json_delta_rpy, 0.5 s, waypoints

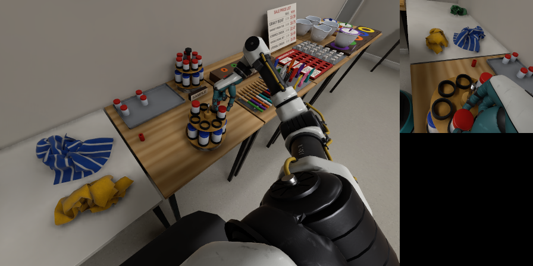R 416 -427 188, -32 25 -91, 60 80 1, 17, tips 15 23 125, 15 66 126, 7 44 63, -10 42 56, -22 42 51. Base. Head -37 48. Camera 82 -52 630, 49 -39 -78, -59 -80 3

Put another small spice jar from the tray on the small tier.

{"arm": {"position": {"x": 0.5, "y": -0.7, "z": -1.0}, "rotation": {"roll": 0.0, "pitch": 0.0, "yaw": -0.3}, "grip": 0.29, "thumb": {"thumb_x": -0.1, "thumb_y": -6.1, "thumb_z": -0.1}, "index": {"index_x": -0.1, "index_y": 10.0, "index_z": 0.0}, "middle": {"middle_x": 0.0, "middle_y": -1.0, "middle_z": 5.0}, "ring": {"ring_x": 0.1, "ring_y": -1.6, "ring_z": 4.1}, "little": {"little_x": 1.0, "little_y": -2.0, "little_z": 2.0}}, "base": {"forward": 0.0, "left": -0.3, "turn_left": 0.0}}
